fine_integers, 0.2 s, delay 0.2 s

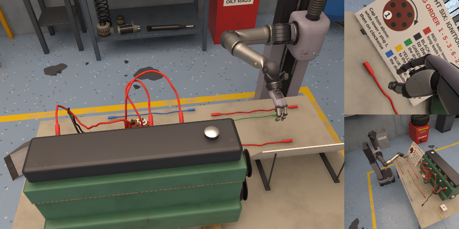R 520 -283 126, 12 -2 -99, 97 22 11, 3, tips 17 32 105, 18 66 106, 4 29 64, -11 66 102. Base. Camera 1406 -762 1102, -69 2 -72, 7 100 -4
52010,-28272,12587,18914,23738,891,256,1692,3235,10484,1807,6593,10590,437,2910,6414,-1063,6604,10190,0,0,0

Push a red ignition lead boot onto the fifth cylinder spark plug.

57585,-25848,5323,22251,22793,735,249,1710,3251,10480,1804,6609,10592,439,2870,6454,-1061,6621,10193,2,9,0
